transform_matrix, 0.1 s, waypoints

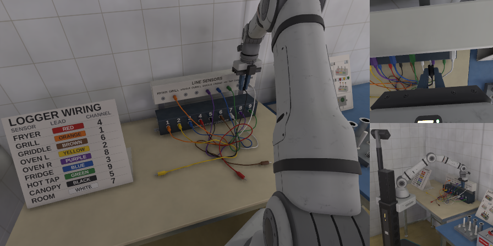R 533 -490 184, 7 -2 -100, -40 -92 -1, 13. Base. Camera 70 199 568, 65 -49 -58, -63 -78 -5
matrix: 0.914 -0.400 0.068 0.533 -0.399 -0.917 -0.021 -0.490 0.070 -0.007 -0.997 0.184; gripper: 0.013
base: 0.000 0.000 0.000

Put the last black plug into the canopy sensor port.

matrix: 0.914 -0.400 0.070 0.538 -0.399 -0.916 -0.026 -0.496 0.074 -0.004 -0.997 0.173; gripper: 0.000
